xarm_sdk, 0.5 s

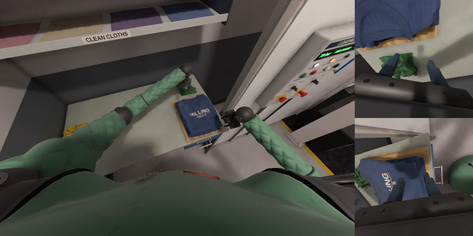R 538 -331 946, 32 12 -94, -89 -31 -34, 46. L 844 -47 953, 15 5 -99, 10 99 7, 67. Base. Head 0 58. Camera 131 -5 1664, 52 0 -85, 0 -100 0
right.set_servo_cartesian([538.3, -331.3, 946.0, -159.9, 0.1, -70.6])
right.set_gripper_position(355)
left.set_servo_cartesian([844.5, -47.0, 952.7, 176.0, 8.3, 173.8])
left.set_gripper_position(521)
base.move(0.0, 0.0, 0.0)
head.move(-0.1, 58.0)

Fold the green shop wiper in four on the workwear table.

right.set_servo_cartesian([538.4, -331.3, 945.9, -159.8, 0.1, -70.6])
left.set_servo_cartesian([867.4, -39.4, 940.7, 177.3, 10.6, 152.9])
left.set_gripper_position(497)
base.move(0.1, 0.0, 0.0)
head.move(-0.2, 57.9)
